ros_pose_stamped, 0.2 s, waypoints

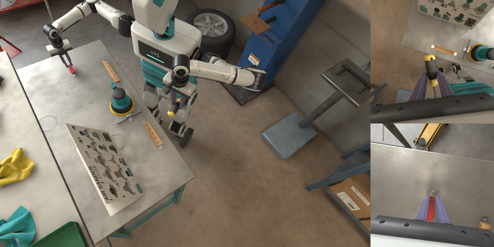R 258 -610 29, 0 0 -100, -89 45 0, 18. L 317 228 328, 0 0 -100, 0 -100 0, 32. Base. Camera 824 468 1203, -44 -16 -88, -49 87 8
right_pose: {position: {x: 0.2576, y: -0.6103, z: 0.0295}, orientation: {x: -0.525, y: 0.851, z: 0.000, w: 0.001}}
right_gripper: {position: 0.0182}
left_pose: {position: {x: 0.3170, y: 0.2278, z: 0.3278}, orientation: {x: -1.000, y: 0.001, z: -0.001, w: 0.000}}
left_gripper: {position: 0.0318}
base: {forward: 0.0000, left: 0.0000, turn_left: 0.000}

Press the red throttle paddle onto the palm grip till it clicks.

right_pose: {position: {x: 0.2576, y: -0.6103, z: 0.0395}, orientation: {x: -0.525, y: 0.851, z: -0.001, w: 0.002}}
right_gripper: {position: 0.0001}
left_pose: {position: {x: 0.3169, y: 0.2278, z: 0.3282}, orientation: {x: -1.000, y: 0.001, z: 0.000, w: 0.000}}
left_gripper: {position: 0.0000}
base: {forward: 0.0000, left: 0.0000, turn_left: -0.001}
